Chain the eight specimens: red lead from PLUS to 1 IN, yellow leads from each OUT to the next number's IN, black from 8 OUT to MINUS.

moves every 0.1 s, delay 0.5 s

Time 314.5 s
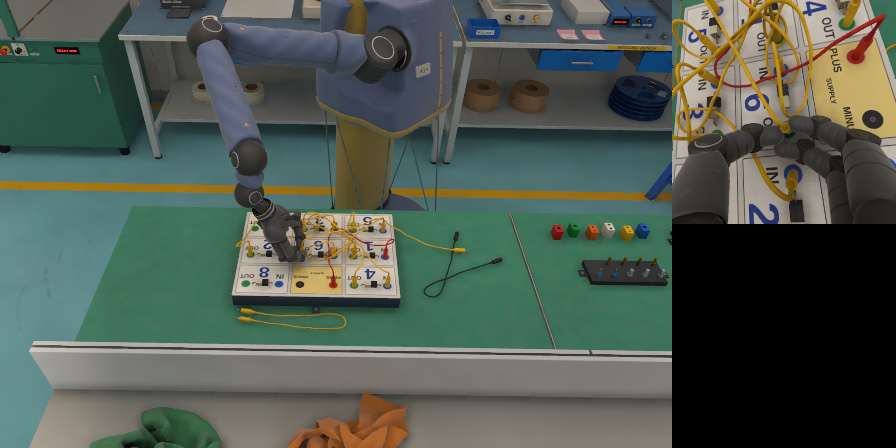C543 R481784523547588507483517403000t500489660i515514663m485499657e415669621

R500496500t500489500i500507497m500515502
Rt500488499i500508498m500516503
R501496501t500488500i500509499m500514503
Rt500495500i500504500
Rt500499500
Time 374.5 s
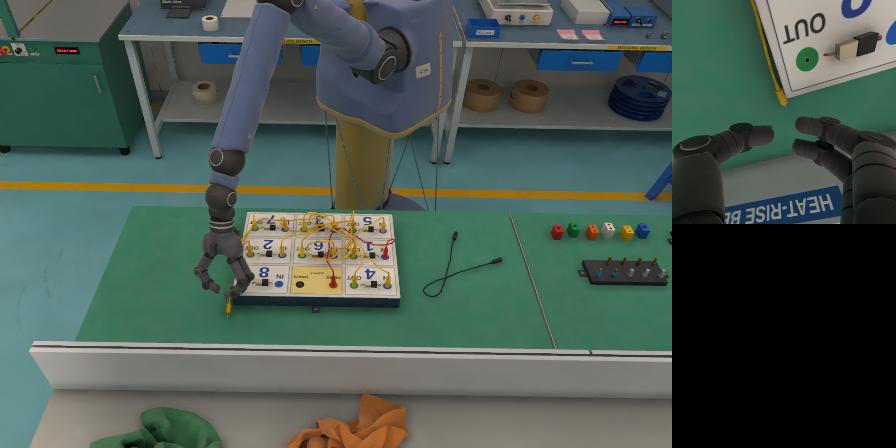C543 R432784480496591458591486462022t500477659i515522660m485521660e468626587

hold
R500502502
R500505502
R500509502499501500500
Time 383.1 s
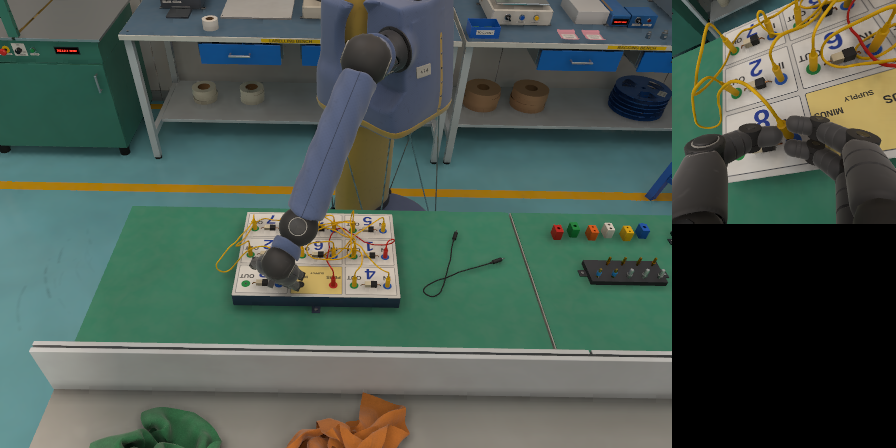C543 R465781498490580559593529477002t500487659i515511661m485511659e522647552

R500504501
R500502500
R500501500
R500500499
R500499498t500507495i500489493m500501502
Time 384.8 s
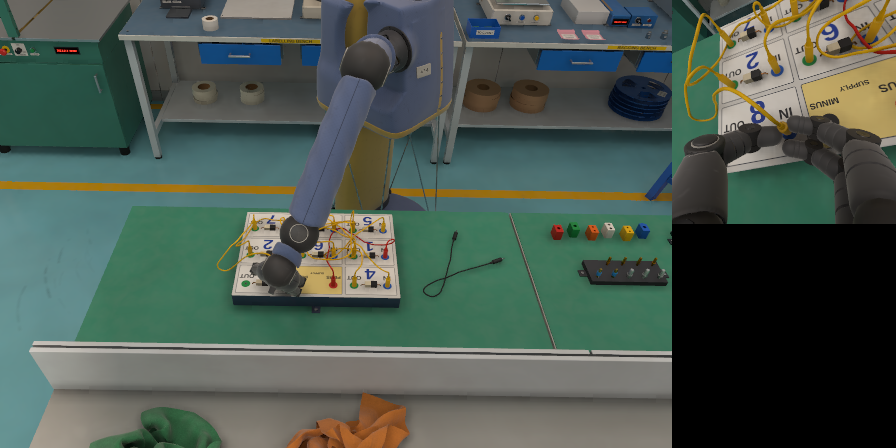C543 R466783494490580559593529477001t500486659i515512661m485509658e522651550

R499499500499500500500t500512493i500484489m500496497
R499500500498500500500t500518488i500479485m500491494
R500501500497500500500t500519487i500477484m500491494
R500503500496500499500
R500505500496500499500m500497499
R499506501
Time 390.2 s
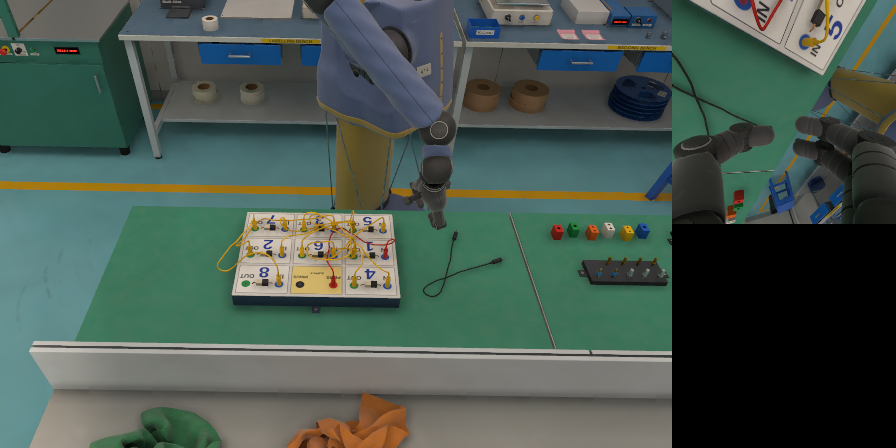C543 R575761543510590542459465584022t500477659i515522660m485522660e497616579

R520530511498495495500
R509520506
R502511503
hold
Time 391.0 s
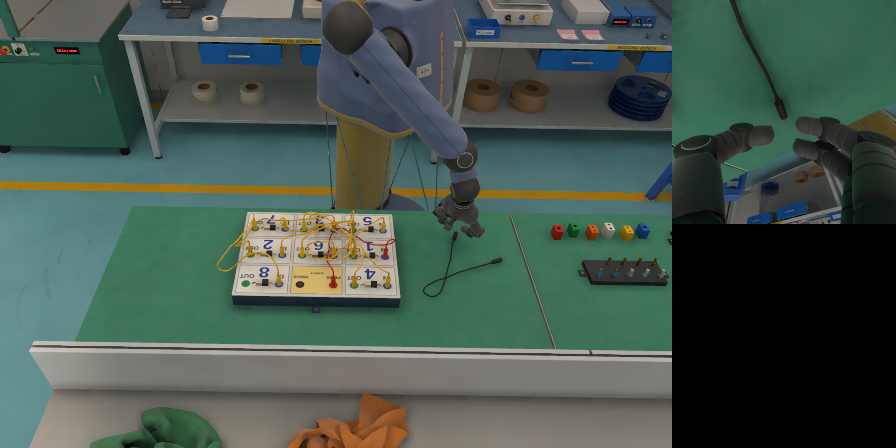C543 R601789555515591540423485562022t500477659i515522660m485522660e511633562

R499514499
R499516499
R500512500
R500506501
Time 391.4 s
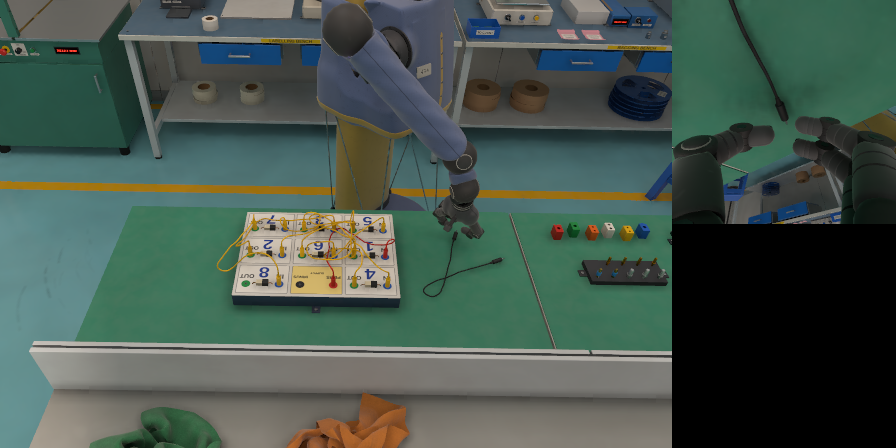C543 R601790555515591539423486562022t500477659i515522660m485522660e511634561

R500502502
hold
hold
Rt500504500i500496500m500496500
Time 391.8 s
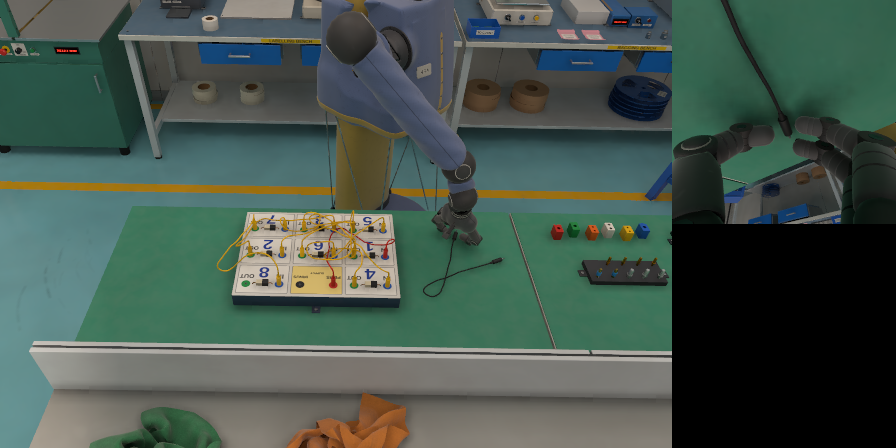C543 R601797554515591540423485562022t500477659i515522660m485522660e513637559

Ri500495500m500495500
Rt500504500m500495500
Rt500503500i500496501m500495500
Rt500503500i500496501m500500499
Rt500503500i500496501m500501500
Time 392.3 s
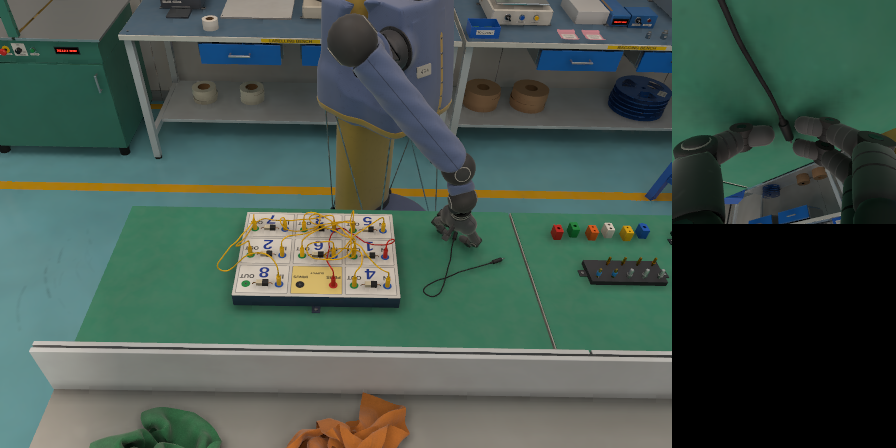C543 R601798554515591539423486563022t500477659i515522660m485522660e514638558

Rt500504500i500496501
R500500501t500504500i500496501
Rt500504500i500496501
Rt500499500i500500501m500499500
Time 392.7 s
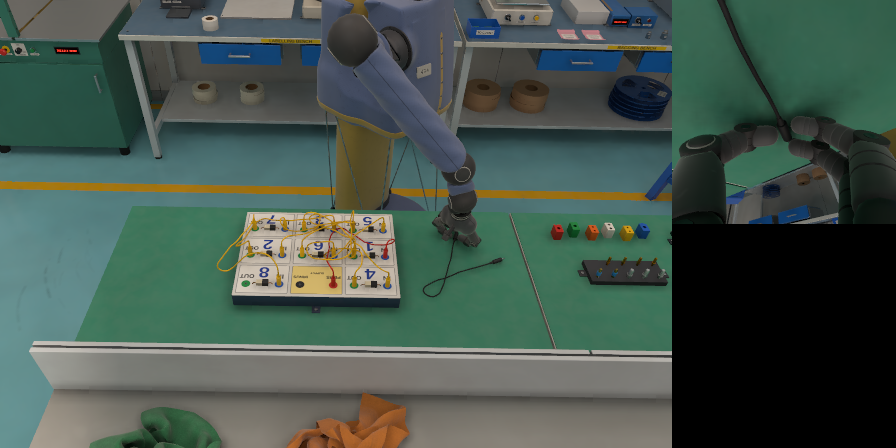C543 R601798554515591539423485563012t500482659i515517659m485516660e514638558

Rt500502498i500498499m500497499
Rt500504496i500496498m500495498
Rt500506495i500495497m500495497
Rt500506496i500495498m500496498
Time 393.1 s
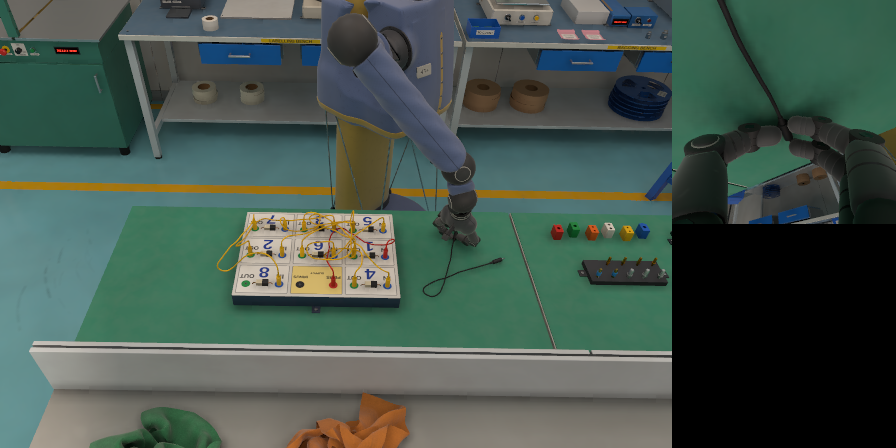C543 R601798554515591539423486563007t500486659i515513660m485517660e514638558

Rt500507496i500494498
Rm500500501
hold
R500498501t500508495i500491497m500499501
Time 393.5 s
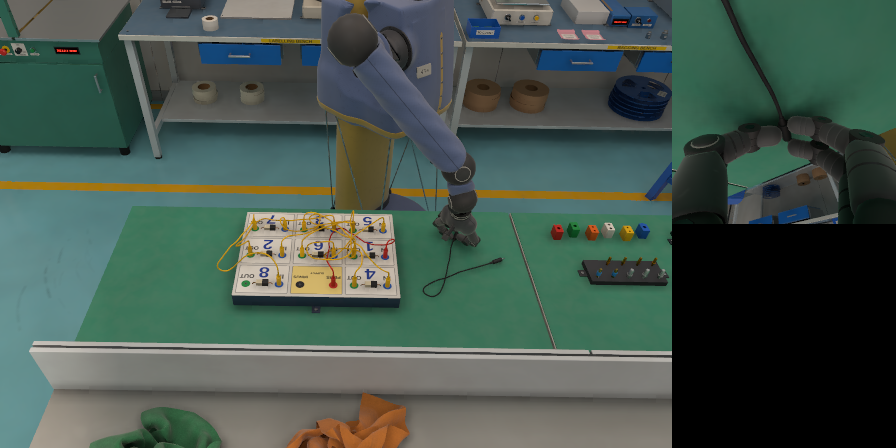C543 R601798554515591539423485563006t500486658i515513659m485515659e514638558

R499490501t500512492i500488494m500495499
R496480499500502500500i500487494
R485468494501508502500t500510493i500488494m500498500
R474460488502515504500t500509494m500502502
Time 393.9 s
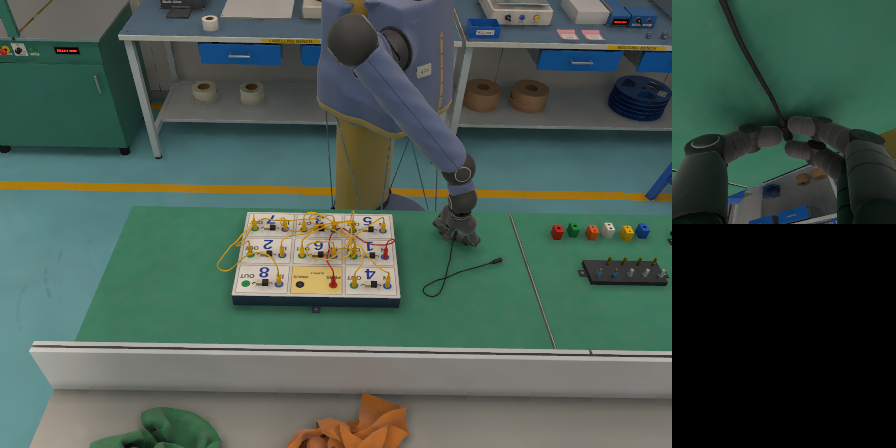C543 R601798554515591539423486563003t500487658i515514659m485512657e514638558

R470459486503523507500t500510494i500487494
R469461485504530509500t500512492i500486492m500501502
R470464485505533509500t500513491i500484491m500499501e454500520
R470466486506535509500t500513490e456503520
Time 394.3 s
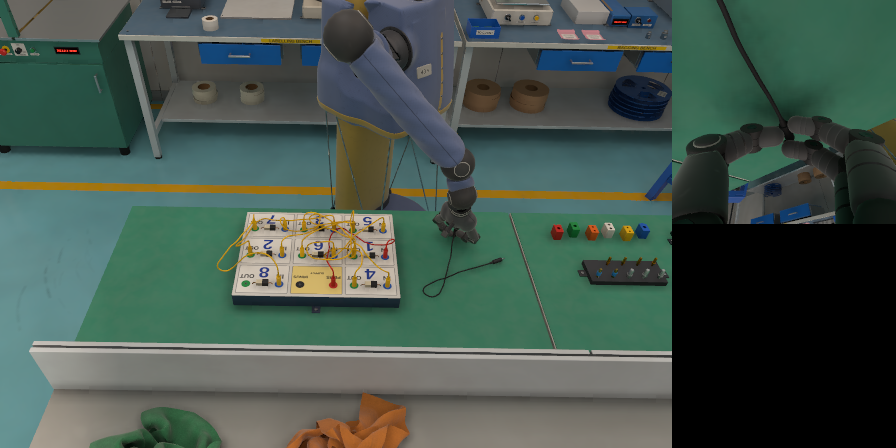C543 R599792553516591539425485565000t500489658i515513660m485507656e511636560

R471469487507536509500i500483490
R470472486508538509500
R468479485510538509500m500502502
R467484485511537509500
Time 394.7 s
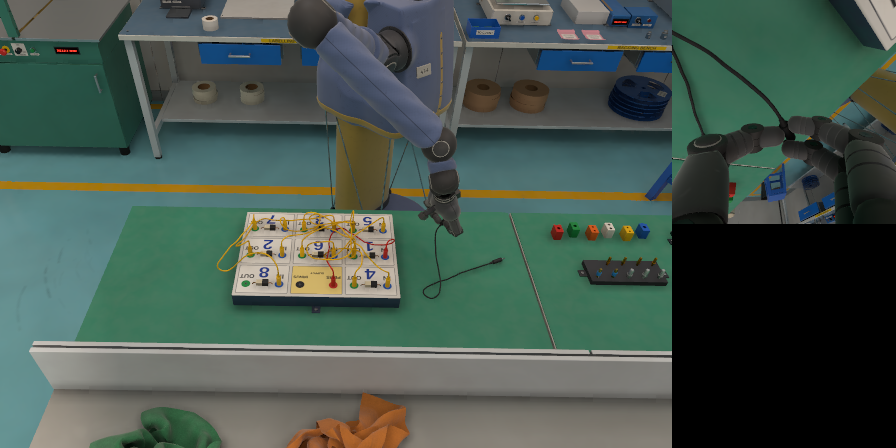C543 R585773546522591536463474589000t500489658i515514660m485507657e485632572

R466489484511537509500
R465493483511538508500e469520513
R465496484512538507500e471520513
R466497485513538507500i500482489m500503503
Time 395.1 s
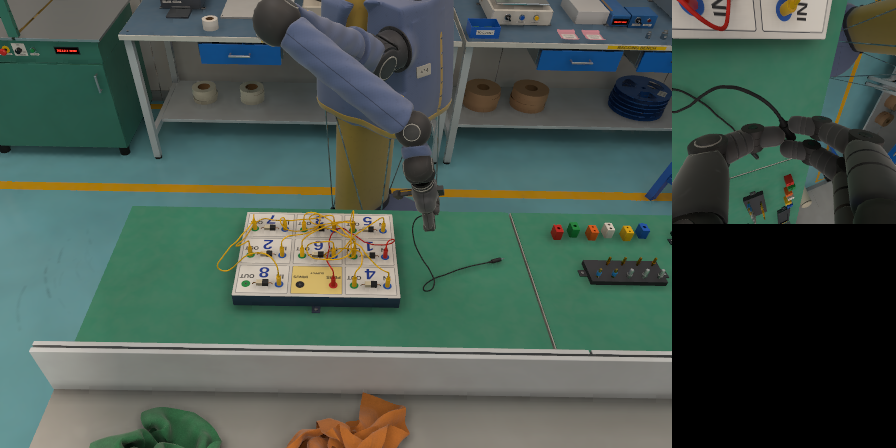C543 R573763540530590532513463592000t500490658i515514660m485506656e468636579

R466498485514538507500
R466499484515538506500
R466499484516537505500
R466499485516536505500
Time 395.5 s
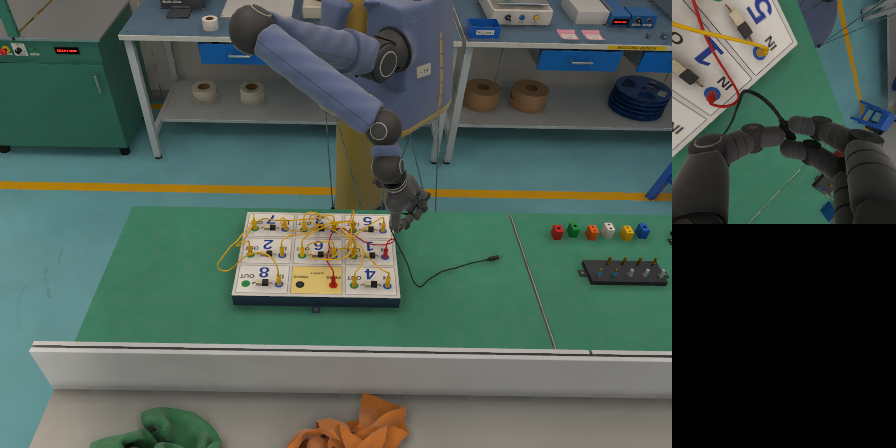C543 R558759532537589528564454561000t500490658i515514660m485506656e452645586

R466499484517536505500
R466499484517536504500t500513490m500504504
R465499484518535504500
R464498484519535503500
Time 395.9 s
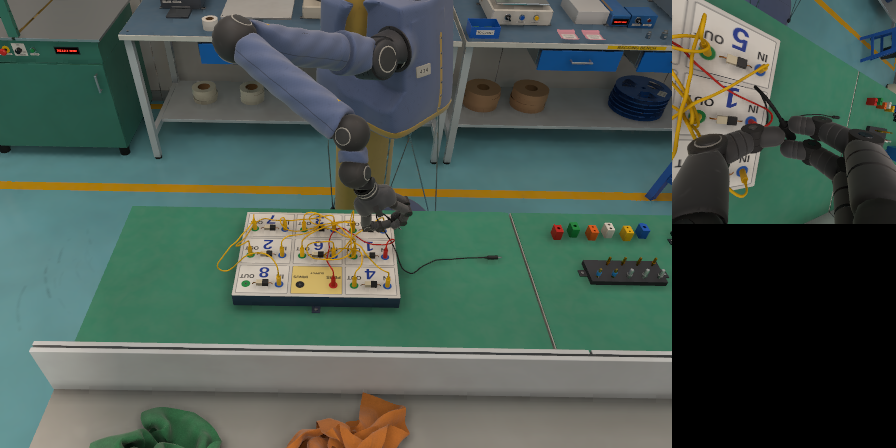C543 R543759524545586524588453504000t500490658i515514660m485506657e439654592

R463499483519534502500
R462499482519533502500
R461501482520532502500
R461504482520530501500
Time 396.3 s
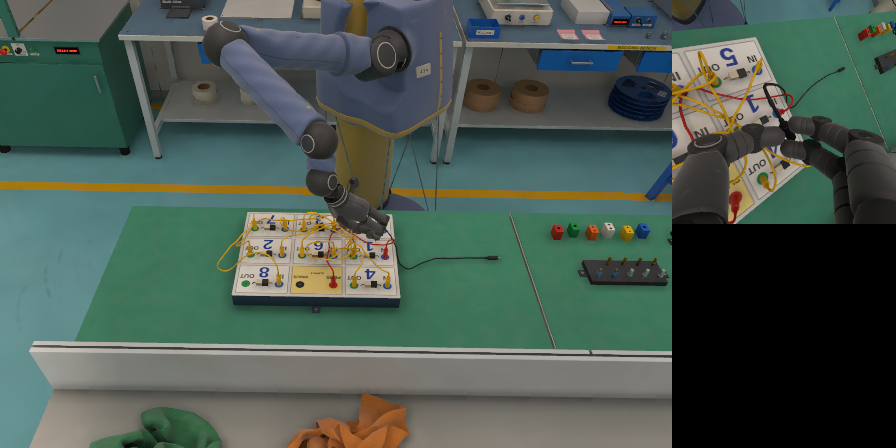C543 R528759516552583520576465446000t500490658i515514660m485507657e431661598

R461512481519529501500
R465521483518526501500
R476529490514520500500
R488532496509514500500
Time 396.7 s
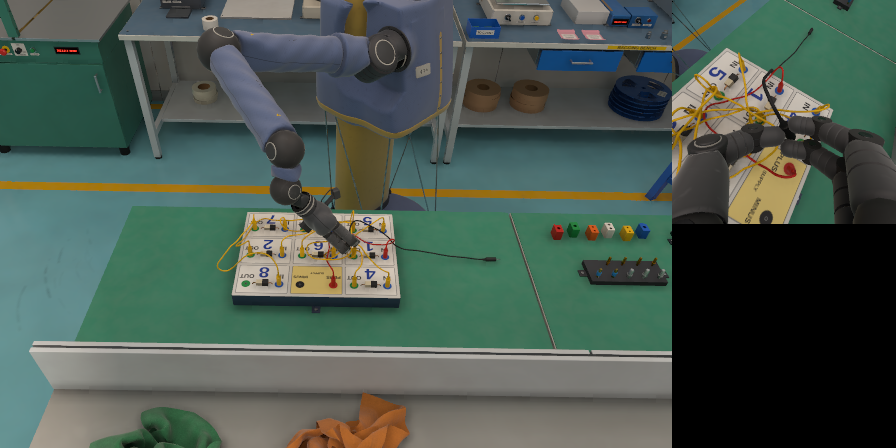C543 R511759508558580515537490408000t500489658i515514660m485507657e426667603

R496524500504507501500i500482488m500504504
R498514501
R500506502t500512491i500483489m500506505
Rt500509493i500485490m500507505
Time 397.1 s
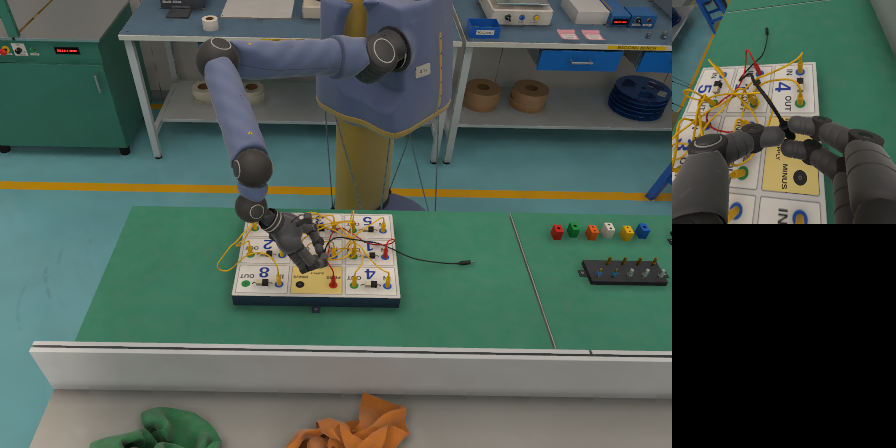C543 R495766499564576512496519402000t500489658i515514660m485507658e424674602

hold
R500498501i500484489m500506504
Rt500508494i500486490m500505503
Rt500507494i500487491
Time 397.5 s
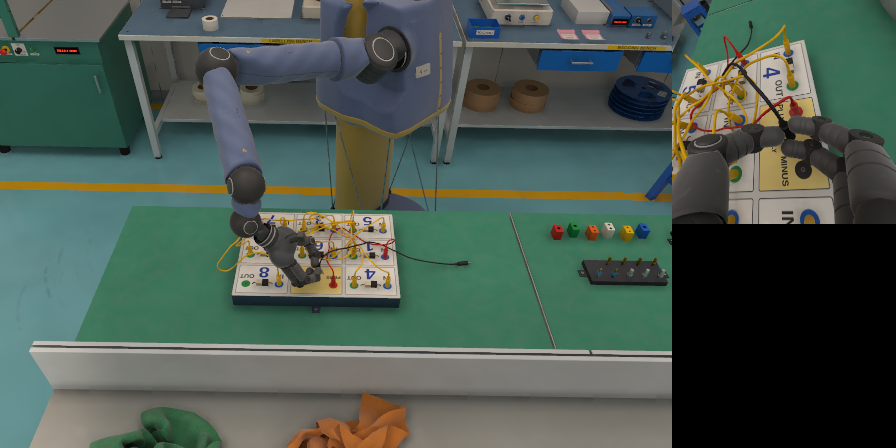C543 R493776498565576511487525404000t500489658i515514660m485507658e423680601

Rt500506495i500488492
Rt500505496i500489493
Ri500490494m500506503
Rt500505496
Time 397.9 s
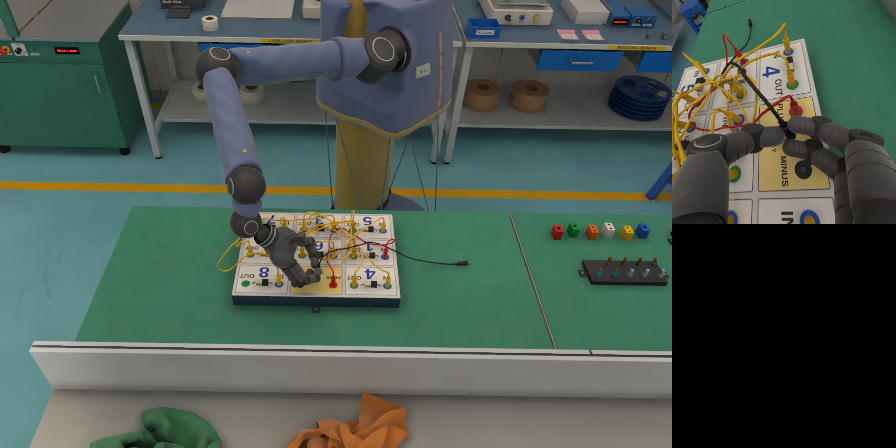C543 R493777498564576511487525404000t500489658i515514660m485509659e423680601

Ri500491494
R499498501t500504497i500491495
R494498500
R488499499
R482500499500500501500
R480501499500500502500m500502502
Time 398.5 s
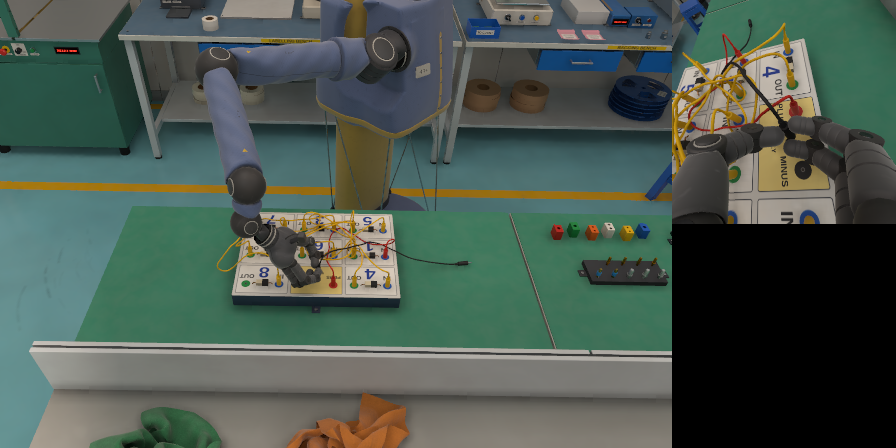C543 R493777498564576511487525404001t500489658i515514660m485510659e423680601

R485503499
R492506501499500501500
R496505501
hold
